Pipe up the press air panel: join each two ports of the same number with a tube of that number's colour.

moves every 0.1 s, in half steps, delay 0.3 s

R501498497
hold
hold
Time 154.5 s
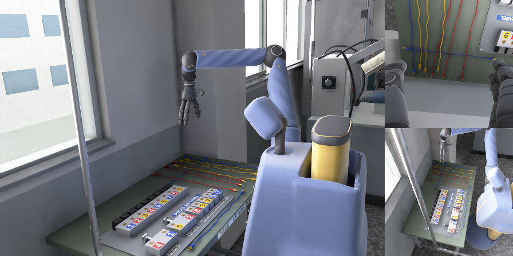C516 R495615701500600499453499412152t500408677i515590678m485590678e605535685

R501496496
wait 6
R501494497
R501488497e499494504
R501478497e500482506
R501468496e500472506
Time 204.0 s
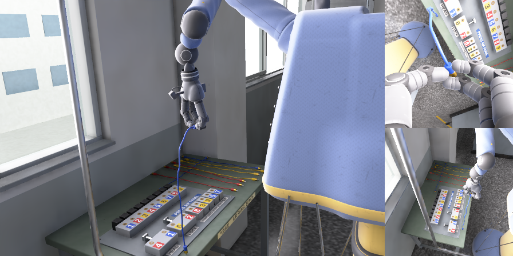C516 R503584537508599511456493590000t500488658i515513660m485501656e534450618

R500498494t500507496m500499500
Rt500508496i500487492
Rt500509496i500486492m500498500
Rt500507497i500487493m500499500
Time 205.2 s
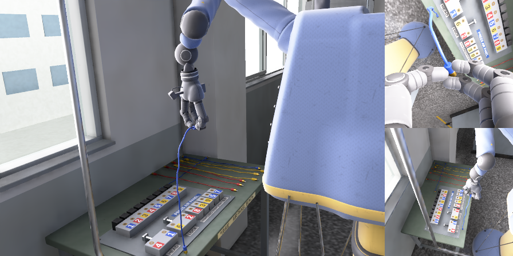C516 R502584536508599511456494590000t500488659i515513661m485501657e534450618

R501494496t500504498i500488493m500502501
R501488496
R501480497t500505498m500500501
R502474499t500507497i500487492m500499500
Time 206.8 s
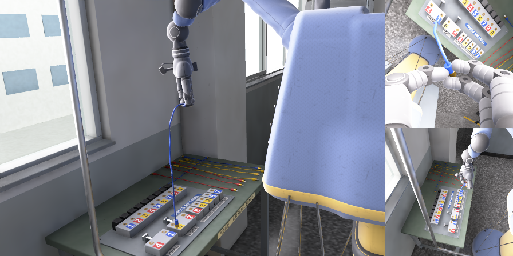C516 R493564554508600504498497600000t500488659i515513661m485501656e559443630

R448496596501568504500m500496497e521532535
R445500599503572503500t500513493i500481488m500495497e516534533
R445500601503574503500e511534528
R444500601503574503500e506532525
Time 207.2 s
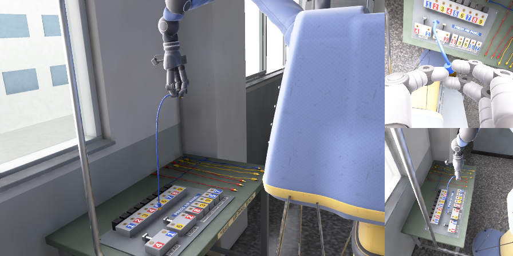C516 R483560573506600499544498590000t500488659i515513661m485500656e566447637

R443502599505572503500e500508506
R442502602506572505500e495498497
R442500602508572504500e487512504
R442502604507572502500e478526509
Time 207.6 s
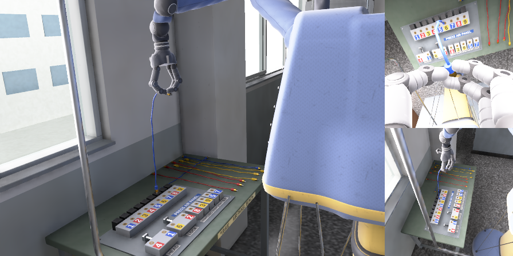C516 R470561597504600496585499552000t500488659i515513661m485500656e567452641

R442506604507572502500e469530508
R446512596507568502500e464532505
R448518589507564502500e459534502
R453526577507558502500
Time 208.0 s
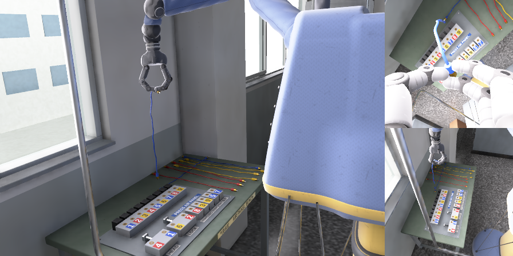C516 R457562621501600498600499499000t500488659i515513661m485500656e563456641

R456534568507552502500
R460540561506546500500
R465540551506540500500
R469540543506534500500
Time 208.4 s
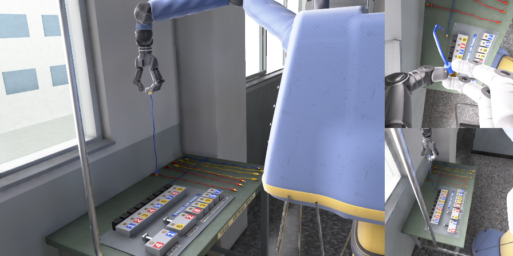C516 R446567641500600501588500453000t500488659i515513661m485500656e554463642

R477540532506528500500
R480540523506522500500
R487528512504514499500
Rt500510495m500497498
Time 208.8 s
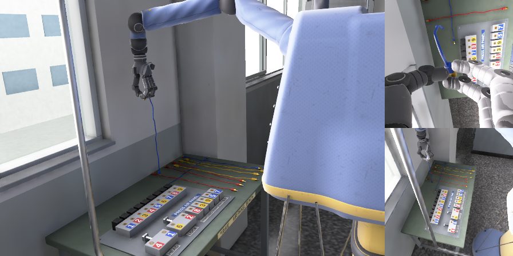C516 R438576653501600503571501429000t500489659i515513661m485500656e546471642

R501498497t500509495i500482488
R503496495503500501500t500506498i500485490m500500499
Rt500504499i500487492m500502501
hold
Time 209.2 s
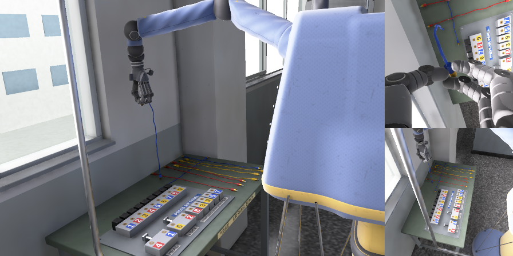C516 R436582656503600505564502423000t500488659i515513661m485500657e543474641

hold
R486524475502492499500t500506497i500486491m500499500e476512489
R473552452504484499500t500507497i500485491e457522482
R463572434508480498500e445534477
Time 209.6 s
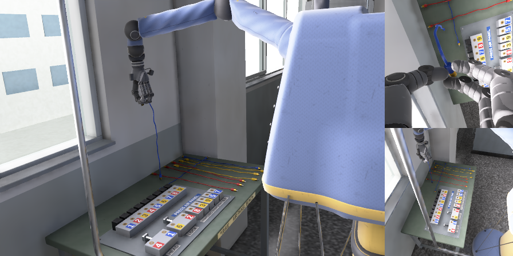C516 R436582656502600505564503423000t500488660i515513661m485501657e543474641

R457582423508476500500t500506497e437538473
R457588421508474500500i500485490
R457588423508474500500t500507496i500484490m500498499
R457590421508474500500t500508496
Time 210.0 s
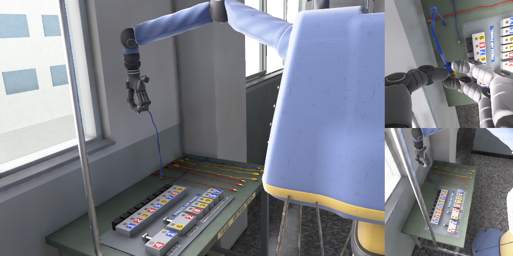C516 R429595645503600509573504432000t500488659i515513661m485501657e532479636

R455590422509474501500t500509495i500483489m500498498
R455590422509474501500t500509496e438576469
R457588423507476502500e439578466
R457592423507474502500e438570454
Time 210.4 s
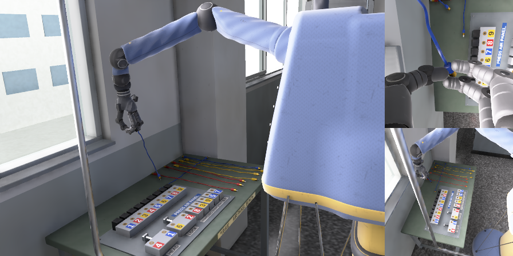C516 R419616629501599516586507449000t500488659i515513661m485501657e517489628

R455588424509474503500e437564446
R455588424509474503500e440562441
R455588422508474504500e445578446
R456590426508474504500e454594454
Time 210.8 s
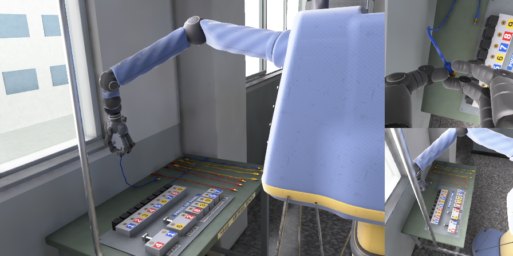C516 R409637612498598521594509467000t500488659i515513661m485501657e504504618

R460590425508474504500e460588452
R472582423506468506500e477588472
R488572420504458507500
R510552430502452508500
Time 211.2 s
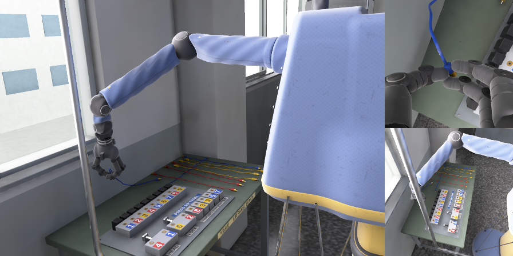C516 R398658595492596526598512487000t500488659i515513661m485501657e493521606

R524532436499450509500
R534526439496450508500e532528551
R533522446495454504500
R527518458495462504500
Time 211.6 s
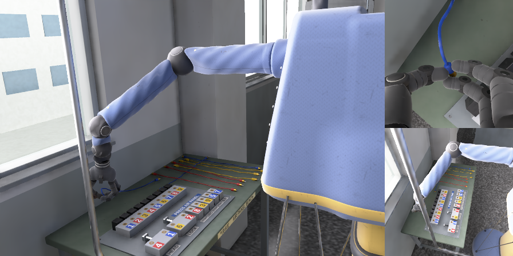C516 R397673579480595523597516520000t500488659i515513661m485501657e493528607

R517510467495472504500
R511504482496486501500
Rt500505498i500486491m500500501
Rt500503498i500490494m500502501
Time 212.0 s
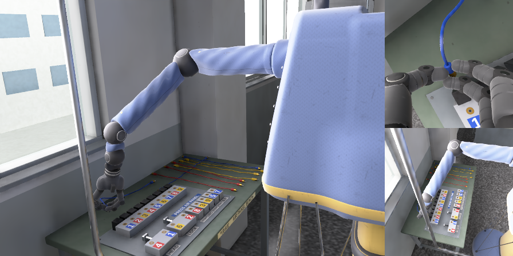C516 R402678568470595513585520549000t500488659i515513661m485501657e497531613

Ri500489494
Rt500504498i500489493
Rt500506498i500488493m500501501
R500496500t500507497i500487492m500500501
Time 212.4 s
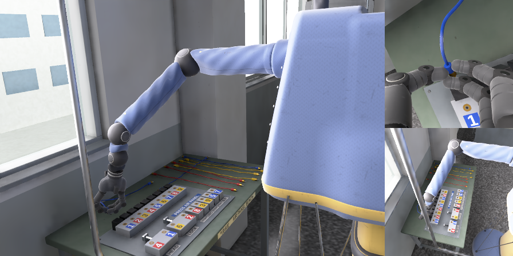C516 R403678566470595510583521551000t500487659i515513661m485501657e498531614

hold
hold
hold
R510510484502498499500
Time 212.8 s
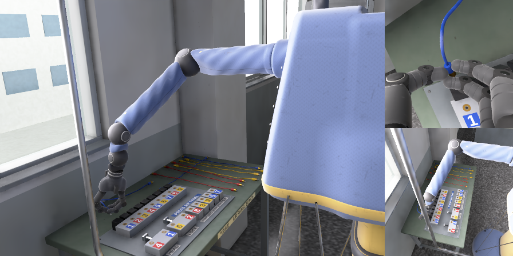C516 R403678567470595510583521551000t500488660i515513661m485501657e498531615

R518524471
R519520473500498500500
R513508488
R509502495
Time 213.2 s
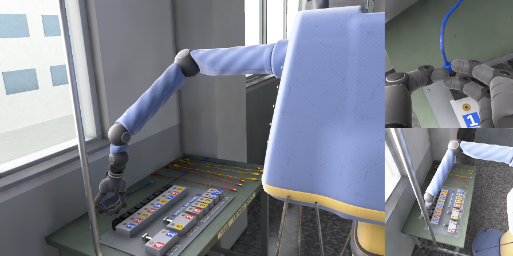C516 R405681564470595510583520552000t500488660i515513661m485501657e497533613

R509500495
R508498493
R508496493
R510496493t500508496i500486491m500499499
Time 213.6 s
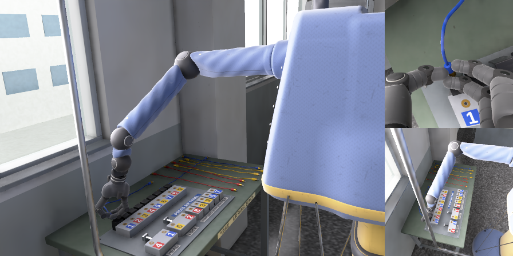C516 R407683562470595510582521553000t500488660i515513661m485501657e498534614

R510496491t500509495i500485490m500498498
R510494491t500510494i500484490m500497498
R510492491
R510492491
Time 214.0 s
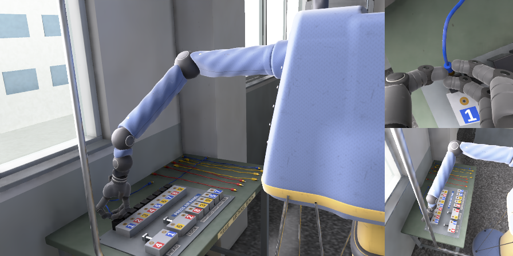C516 R409682562470595510582521553000t500487660i515513661m485501657e498534614

R510492491t500511493
hold
R505496494
hold
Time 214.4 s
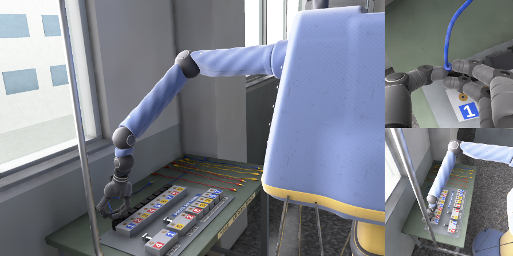C516 R410681561470595510582521553000t500486661i515513661m485500657e498533615

hold
hold
hold
R505494494
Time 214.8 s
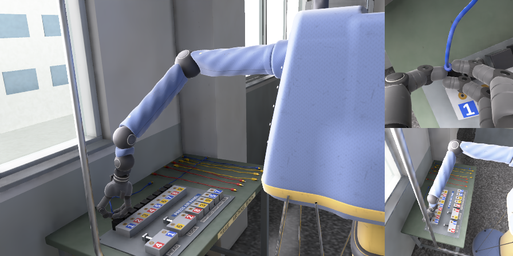C516 R410681561470595510583521553000t500486661i515513661m485500657e498533615

R505490494
R503484495
R501480497t500510494i500485491m500500499
R501484497t500507496i500488493m500502501
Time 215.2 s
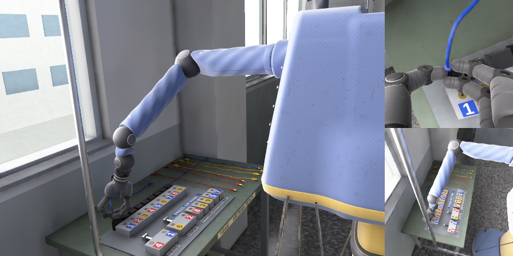C516 R411681560470595510582521553000t500486661i515513661m485500657e499533615

Rt500506496i500489494m500503501
hold
Rm500502501
hold
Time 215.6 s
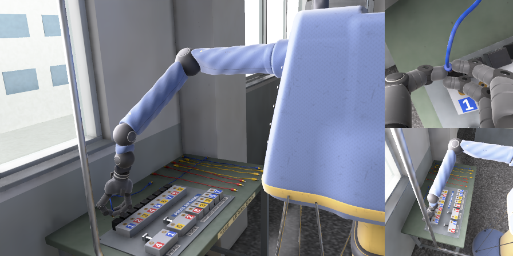C516 R411678560470595510582521553000t500486661i515513661m485501657e499531615

hold
R505496494505508503500t500509494i500487492m500498499
R508494491512516505500t500512493i500485491m500496498
R511492488516522505500t500513491i500484490m500495497
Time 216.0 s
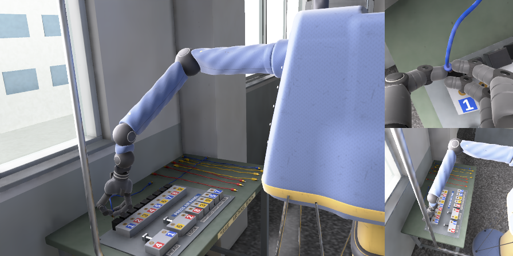C516 R411678560470595510582521553000t500486661i515513661m485503658e499531615

R515490487519528507500t500516490i500482489m500495497e465506448
R517492486521530506500t500518488i500480488m500494496e460510437
R515492487520528504500t500520486i500479486m500493495e460514433
R514492490518524503500t500522484i500477484m500492494e466516439
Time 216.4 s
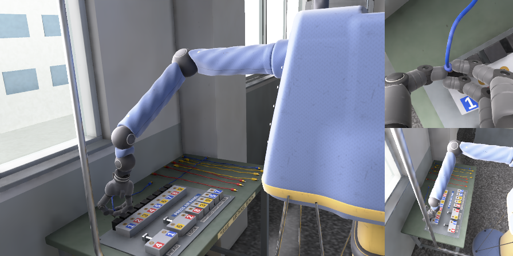C516 R413677559468592524589520541000t500486661i515513661m485500656e494531608

R508492493513518502500t500523482i500475483m500491493e476512455
R505494494
R503496497504502501500t500523484i500475484m500491494
Rt500520486i500477486m500494496
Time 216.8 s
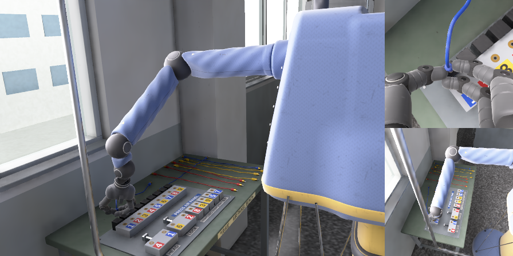C516 R415676558471587540595519527000t500487661i515514661m485498656e487533596

Rt500517489i500480488m500496498
Rt500513492i500482490m500499499
Rt500512492i500483490
R508500491501500497500m500499499
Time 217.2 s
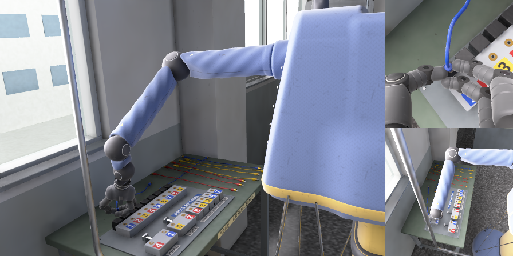C516 R416675558471586542595519526000t500487661i515514661m485498656e486533595

R518504484503500497500
R526506477505500496500
R532508473505502494500
R526510477503502495500
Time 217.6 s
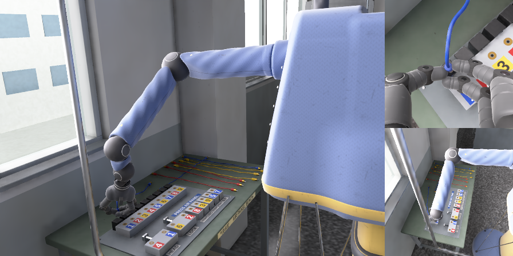C516 R417676556472586542595517526000t500487661i515514661m485499657e486534593

R515512487503500497500
R506512494
R503508497
R501504497
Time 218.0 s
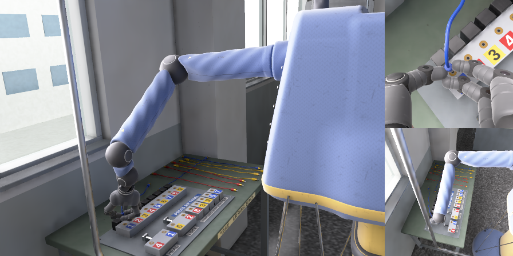C516 R423679552475586545595514526000t500487661i515514661m485499657e484537589

R499502498
R501504497
R501504497
R501504496
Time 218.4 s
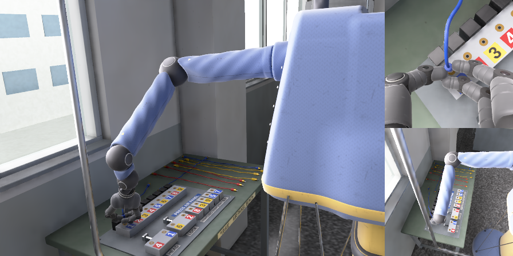C516 R423681552475586545596514526000t500487661i515514661m485499657e484538589

R499506496t500515490i500482489m500497497
R501508496t500517488i500480488m500495496
R506506498t500519487i500478487m500493496
R505506496t500521486i500477486m500492495
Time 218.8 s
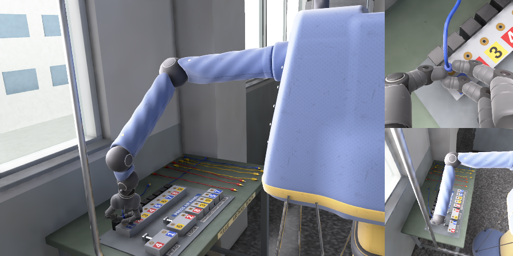C516 R423681552475586545596514526000t500487661i515514661m485499656e484539588

R500508494t500523484i500475484m500491494
R502508493t500524483i500474484m500490493
R505508496i500474483
hold
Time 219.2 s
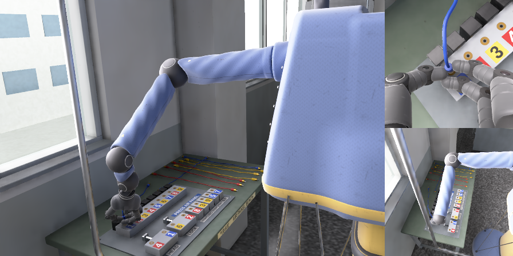C516 R423682552475586545596514526000t500487660i515514661m485498656e484540588

R505508494
hold
hold
hold
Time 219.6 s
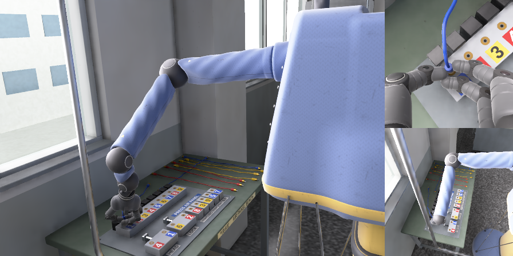C516 R423682552475586545595514526000t500487660i515514661m485498656e484540588

R505508494
R506510492
R508510491
R508510491t500524481i500476486
R508508491
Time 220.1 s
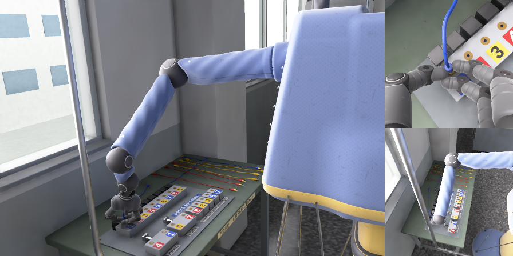C516 R423682552475586545595514526000t500487660i515514661m485498656e484540588

R508506491
hold
hold
R506506492
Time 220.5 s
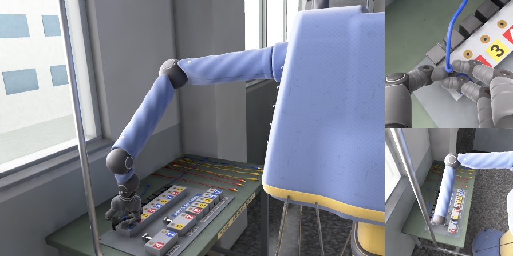C516 R423683552475586545595514526000t500488660i515514661m485498656e483540588

Rt500515490i500485493m500494496
R505502494t500503498i500497499m500499499
R503500495497500499500t500499500i500501500m500501500
R501498496497500497500t500498500i500502500m500503500
R501494497492500496500t500496500i500503500m500504500
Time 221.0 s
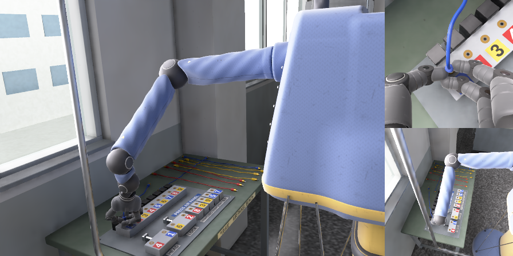C516 R423683552475586545595514526000t500487660i515514661m485498656e483540588

R500488500483502493500t500494499i500505499m500510501
R499480503473502487500i500506499m500515503
R496476501466502485500t500498499i500502499m500514503
R496476501464502486500i500498500
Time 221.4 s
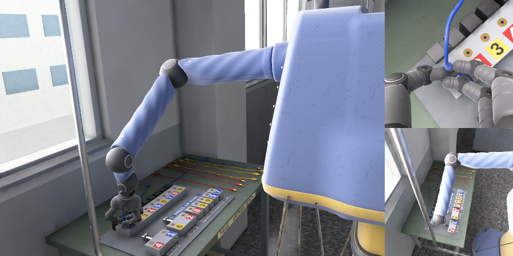C516 R423683551478588541596512525002t500484660i515516661m485501656e486539593

R498478501469502487500i500497500m500505502
R498482501476500491500e525498540
R497490499486500496500
Rm500501500
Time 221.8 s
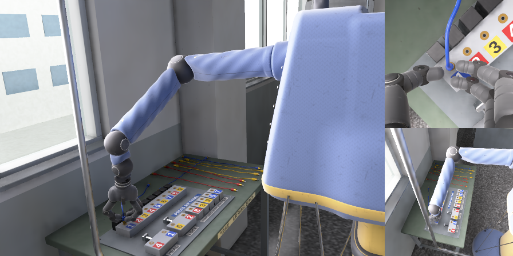C516 R423678552488597519597508521014t500481659i515519661m485515659e494537607

hold
hold
R501498502t500505500i500495500m500495500
R499498504
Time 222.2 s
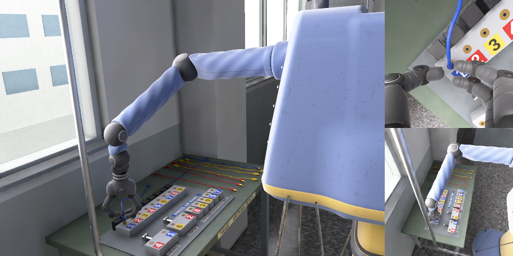C516 R423677552491599511598506520014t500481659i515518660m485517660e496536610

R499498503t500505500i500494500m500495500
Rt500504500i500494500m500495500
R501500497t500503500i500494500m500495500
R501502496t500504500i500494500m500495500
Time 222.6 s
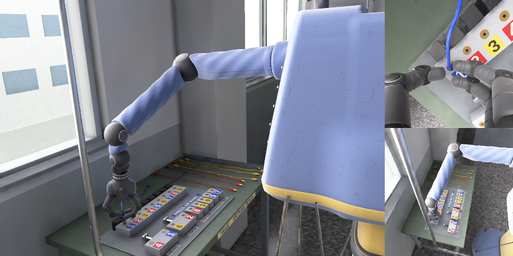C516 R422677553491599511598506520006t500485659i515514661m485513660e496536611

R503504495t500504500i500494500m500495500
R504508492t500505500i500494500m500495500
R506514492t500502499i500498499m500499499
R506520494t500506496i500495497m500497497
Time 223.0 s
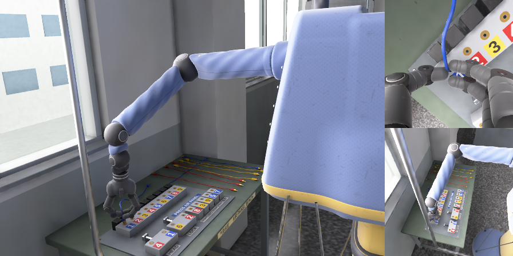C516 R422677553491599511598506520000t500488659i515508661m485508660e496537611

R505524496t500509494i500492496m500495496
R504528499t500510495i500491497m500494497
R506528500
R504522499t500509497
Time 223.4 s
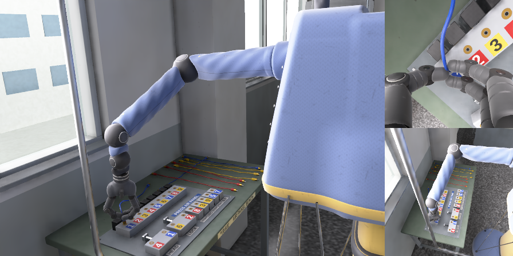C516 R423679552491599511598507520000t500489657i515507659m485504659e495538610

hold
Ri500491499
hold
hold
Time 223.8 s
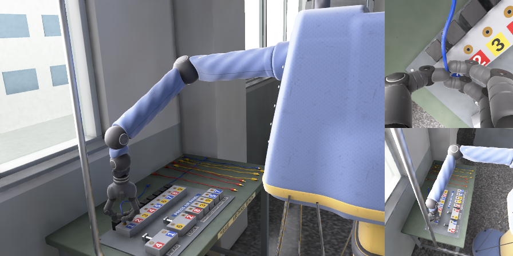C516 R423680552491599511598507520000t500490656i515507657m485502657e495539610

hold
R504508499
R504498499
R504492499
R503490497
R503492497
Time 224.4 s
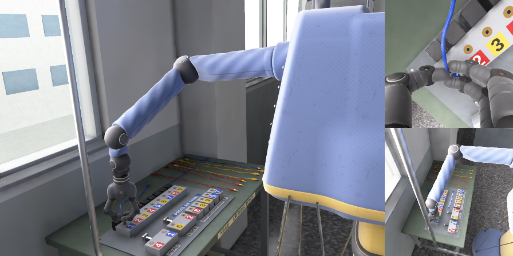C516 R423679552491599511598506520000t500490657i515507659m485502658e495539610

hold
hold
hold
Rt500507495i500493496m500498498
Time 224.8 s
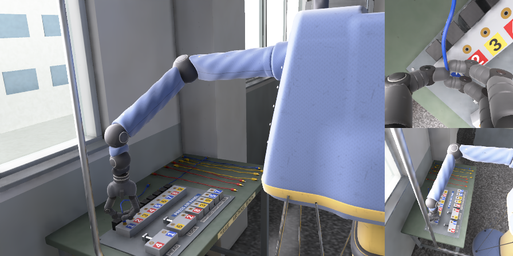C516 R423678552491599511598506520000t500490659i515507660m485502658e496538611

Rt500500497i500501498m500506500
Rt500491500i500510499m500515501
Rt500488501i500513500m500517501
Rt500488501i500513501m500513502
Rt500494500i500506501
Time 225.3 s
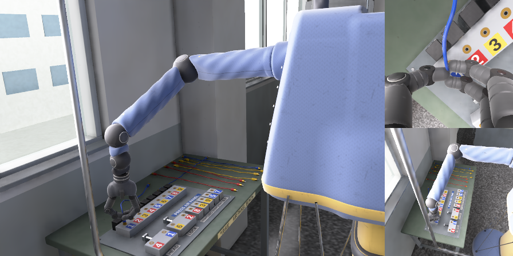C516 R423678552491599511598506520000t500488658i515510659m485508658e496538611

Rt500498500
hold
Rt500501500
hold
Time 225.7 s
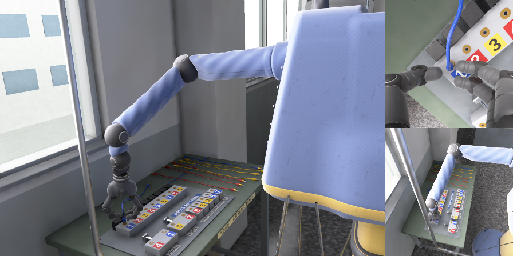C516 R423678552491599511598506520021t500477659i515521660m485520660e496538611

R506490492
R513476481
R519450473
R521422473
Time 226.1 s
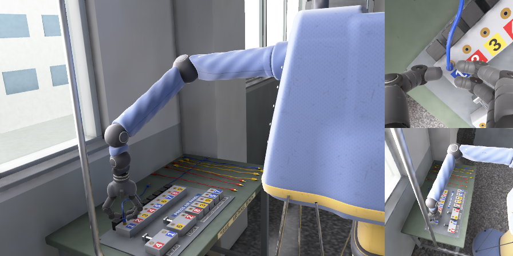C516 R423678551491599511598506520020t500478659i515521660m485520660e496537611

R517400486499508498500
R509388508497522497500e514436519
R503386530497538497500e523436528
R498388549495552497500e529448533
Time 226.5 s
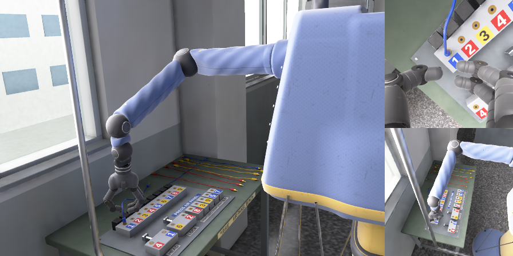C516 R427662547491599511598507518020t500478659i515521660m485521660e497528613

R498402561494562495500e530442530
R498424568492568496500e530422522
R500452567493570498500e530440522
R500474567493572498500e531486532
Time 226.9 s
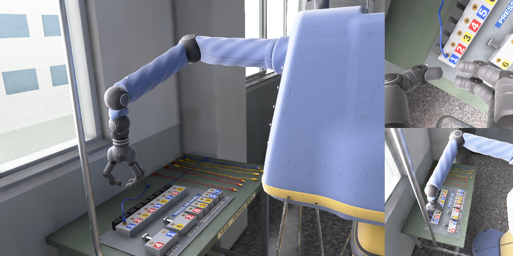C516 R428639557496599509598506481020t500478659i515521660m485521660e504513620

R499492570492572500500e535522544
R499498571492570502500e538532547
R502500573494568502500e539526544
R503498570495570504500e538500536
